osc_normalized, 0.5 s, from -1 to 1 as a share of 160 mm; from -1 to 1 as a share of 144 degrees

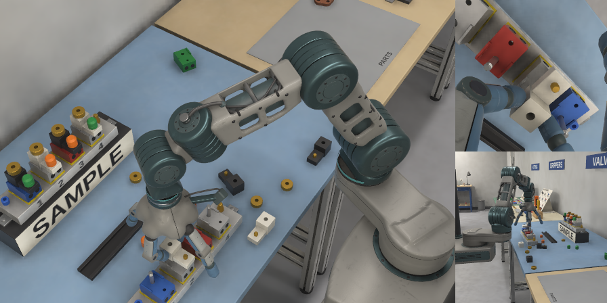R 435 288 111, 0 0 -100, -1 100 0, 24, tips 0 -21 157, 97 0 156, 0 22 157, -98 0 155. Base. Camera -19 742 1149, 37 -52 -77, -82 -57 0

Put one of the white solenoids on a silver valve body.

[0.003, -0.004, -0.147, 0.000, 0.000, 0.000, 0.89, 0.000, 0.000, 0.000, 0.000, 0.000, 0.000, 0.000, 0.000, 0.000, 0.001, 0.000, 0.007, 0.000, 0.000, 0.000]
